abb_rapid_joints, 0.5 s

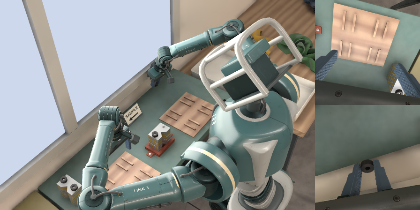R joints 102 35 -121 82 -94 57 -123, 603 -234 83, 34 -4 -94, 13 99 0, 24. L joints 96 59 -88 118 -84 96 -121, 397 242 177, 0 1 -100, 0 100 1, 110. Torso joints 412. Base. Camera -247 761 1220, 46 -54 -70, -79 -62 -4
T_ROB_R: MoveAbsJ [102.4,35.4,-120.7,82.0,-93.5,56.6,-123.4], vmax, fine, tool0;
T_ROB_R: g_MoveTo 24.2;
T_ROB_L: MoveAbsJ [95.7,59.3,-87.5,117.6,-84.2,95.6,-121.3], vmax, fine, tool0;
T_ROB_L: g_MoveTo 110.0;
Set_torso [412.2];
Set_base [0.0,0.0,0.0];

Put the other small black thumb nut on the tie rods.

T_ROB_R: MoveAbsJ [109.4,36.0,-118.7,100.0,-93.3,60.0,-124.1], vmax, fine, tool0;
T_ROB_R: g_MoveTo 18.2;
T_ROB_L: MoveAbsJ [95.6,59.3,-87.6,117.6,-84.4,95.5,-121.3], vmax, fine, tool0;
Set_torso [413.5];
